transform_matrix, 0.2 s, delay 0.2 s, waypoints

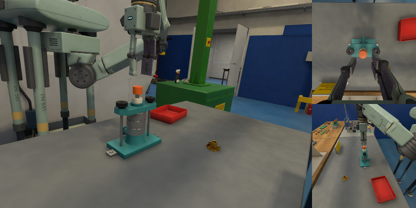R 632 -148 237, 0 0 -100, 25 97 0, 42. Base. Camera 900 -558 273, -44 86 -27, 88 47 7
matrix: -0.968 0.252 0.002 0.632 0.252 0.968 -0.001 -0.148 -0.002 0.000 -1.000 0.237; gripper: 0.042
base: 0.000 0.000 0.000

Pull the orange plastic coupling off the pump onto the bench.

matrix: -0.969 0.248 0.002 0.630 0.248 0.969 0.001 -0.149 -0.002 0.001 -1.000 0.229
base: 0.001 0.001 0.000
